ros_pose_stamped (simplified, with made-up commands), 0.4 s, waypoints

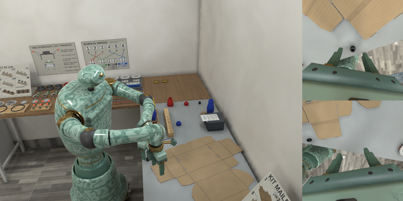R 639 -320 181, 1 1 -100, 73 -68 0, 66. L 500 -110 49, -1 0 -100, -20 -98 0, 60. Base. Camera 941 -1133 1045, -31 81 -49, 94 32 -6
right_pose: {position: {x: 0.6394, y: -0.3199, z: 0.1811}, orientation: {x: -0.917, y: -0.398, z: -0.005, w: 0.001}}
right_gripper: {position: 0.0662}
left_pose: {position: {x: 0.4997, y: -0.1098, z: 0.0486}, orientation: {x: 0.995, y: -0.101, z: -0.003, w: 0.001}}
left_gripper: {position: 0.0599}
base: {forward: 0.0000, left: 0.0000, turn_left: 0.000}

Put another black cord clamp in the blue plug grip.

left_pose: {position: {x: 0.5001, y: -0.1096, z: 0.0300}, orientation: {x: 0.995, y: -0.101, z: -0.003, w: 0.001}}
left_gripper: {position: 0.0380}
base: {forward: -0.0001, left: 0.0000, turn_left: 0.000}
